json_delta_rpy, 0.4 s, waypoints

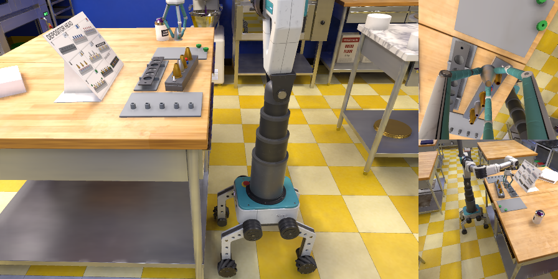R 409 -434 1046, 0 -1 -100, -97 23 0, 30, tips 0 -22 198, 19 11 199, -18 11 199. Base. Camera 306 1061 1438, -2 -83 -56, -100 4 -2

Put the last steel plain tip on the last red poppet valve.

{"arm": {"position": {"x": -35.4, "y": 89.2, "z": -33.7}, "rotation": {"roll": 0.5, "pitch": 0.2, "yaw": 0.0}, "grip": 0.09, "thumb": {"thumb_x": 0.0, "thumb_y": 11.2, "thumb_z": -3.0}, "index": {"index_x": -17.3, "index_y": -9.7, "index_z": -6.0}, "middle": {"middle_x": 16.3, "middle_y": -9.1, "middle_z": -5.9}}, "base": {"forward": 0.0, "left": -0.2, "turn_left": 0.0}}
